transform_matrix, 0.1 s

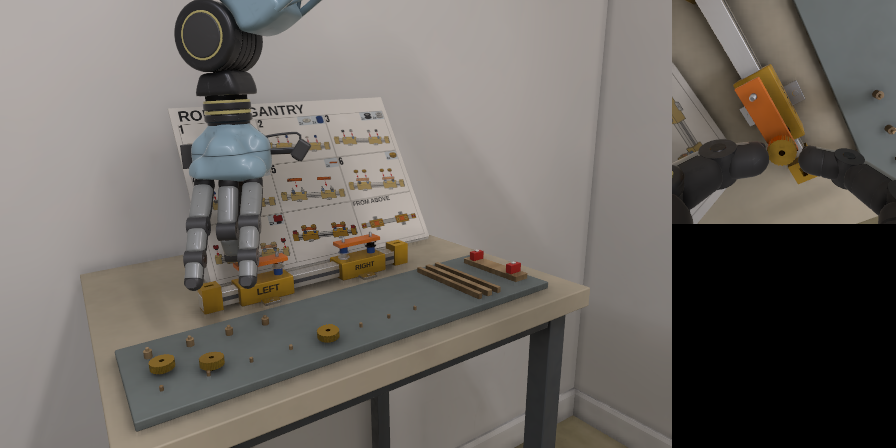R 862 -338 70, 0 0 -100, -17 99 0, 22, tips 0 -24 158, 30 122 159, 0 22 160, -30 123 158. Camera 618 261 272, 18 -95 -26, -98 -17 -5
matrix: -0.986 -0.166 -0.003 0.862 -0.166 0.986 0.002 -0.338 0.002 0.003 -1.000 0.070; gripper: 0.022; thumb: 0.000 -0.024 0.158; index: 0.030 0.122 0.159; middle: 0.000 0.022 0.160; ring: -0.030 0.123 0.158

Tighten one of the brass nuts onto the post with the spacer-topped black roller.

matrix: -0.848 -0.530 -0.004 0.862 -0.530 0.848 0.002 -0.339 0.002 0.004 -1.000 0.069; index: 0.030 0.125 0.158; ring: -0.030 0.124 0.157
